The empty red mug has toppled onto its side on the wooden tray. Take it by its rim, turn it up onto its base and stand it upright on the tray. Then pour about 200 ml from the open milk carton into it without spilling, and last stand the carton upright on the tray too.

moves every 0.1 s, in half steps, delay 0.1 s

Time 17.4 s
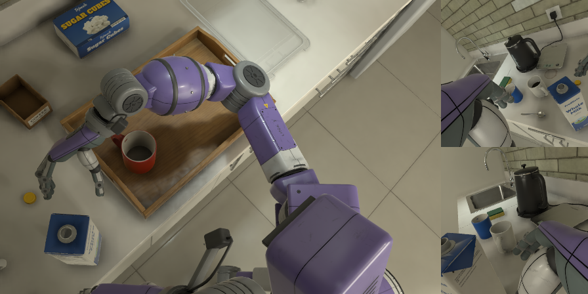C567 R462700300508565425400505493085t515497625i521597626m504597625r487598622e547695364 L493650250500600500600500500096t515512623i521394624m504394625r487393622e520641185

R499506493479502497500
R500504497487500498500
R502502499494500500500
R500500500
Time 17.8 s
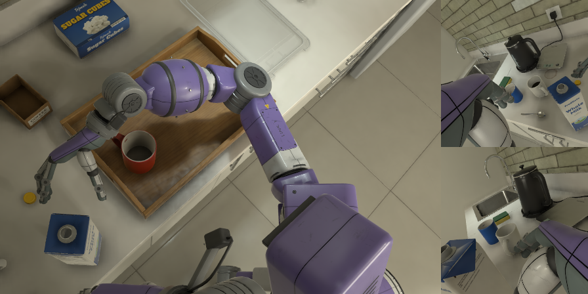C567 R462701299509557418400506493093t514493625i521601626m504600625r487601622e549697365 L493650250500600500600500500096t515512623i521394624m504394625r487393622e520641185

hold
R500502497
R503510485
R507520468i500499500
R508534451
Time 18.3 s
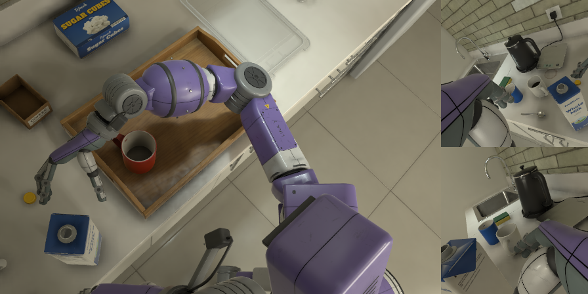C567 R462702297509557418400506493093t514493624i521601626m504600625r487601622e549697365 L493650250500600500600500500096t515512623i521394624m504394625r487393622e520641185

R509542440t501501500m500499500r501499500e492504497
R507540441t501504501i500498500
R505534448t500501500i500500499
R505530456i500501500
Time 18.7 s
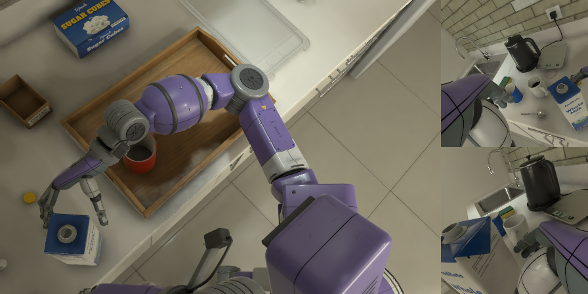C567 R463710285509557418400506493089t515495625i521599626m504600625r488600622e546699364 L493650250500600500600500500096t515512623i521394624m504394625r487393622e521641185

R504526465t500498499i500501500
R503516479
hold
hold
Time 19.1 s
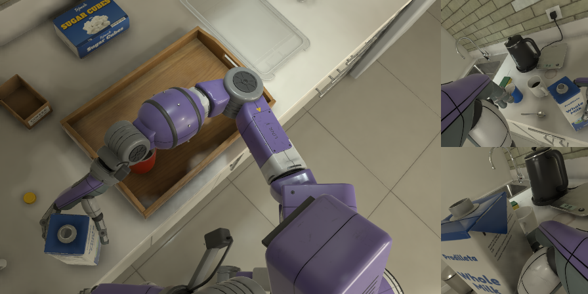C567 R464715279509557418400506493091t515494624i521599626m504600625r488600622e545700363 L493650250500600500600500500096t515512623i521394624m504394625r487393622e521641185

R500500500t500503500i500498500m500498500r500498500
Rt500506500i500496500m500495500r500495500
Rt500506500i500496500
Rt500506500i500496500m500495500r500495500
Rt500506500i500496500m500495500r500495500
